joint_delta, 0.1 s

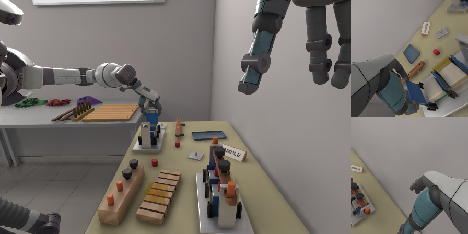R joints 23 110 19 91 105 -64 8, 680 -612 430, 0 0 -100, 100 0 0, 119, tips 21 -14 152, 30 130 154, 6 130 155. L joints 105 59 -76 124 51 -74 38, 691 208 140, 10 23 -97, -91 42 0, 40, tips 21 -17 153, 21 -98 155, 9 -56 78. Torso joints 406. Base. Camera 446 -784 461, 35 88 -32, 93 -37 -2

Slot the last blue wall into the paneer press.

Rt500500500i500500500m500500500 L495500499499495503501484t500480497i503519498m500500500 B500500500
